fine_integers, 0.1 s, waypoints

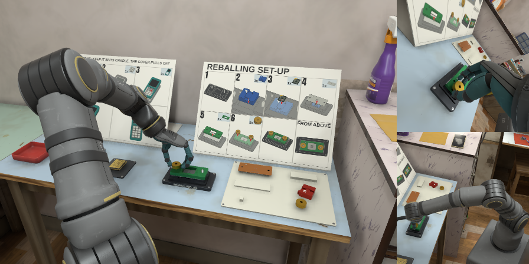R 452 180 45, 0 1 -100, 42 -91 0, 27, tips 13 19 104, 20 59 106, 5 59 105. Base. Camera -111 -244 504, 75 47 -46, 53 -85 -1
45190,17982,4471,-30632,-6725,-36,2681,1296,1938,10442,2013,5905,10555,526,5854,10492,0,0,0

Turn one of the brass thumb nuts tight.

45092,18077,4407,-27128,-15746,-7,2599,1180,1958,10433,2013,5915,10553,558,5903,10472,20,-37,3
